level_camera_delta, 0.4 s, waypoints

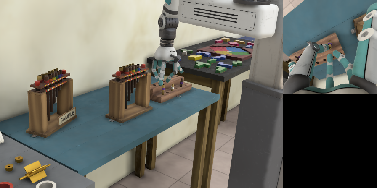R 126 503 1600, -1 100 0, -88 0 48, 18, tips 0 -17 147, 112 -37 130, 10 14 147, -10 14 146, -112 -37 130. Base. Camera 1223, 2 34 94, 100 -5 0

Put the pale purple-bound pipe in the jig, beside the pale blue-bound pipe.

R501520500500500500501t500499500i501500499m500500500r500501500l499500499 B500500500
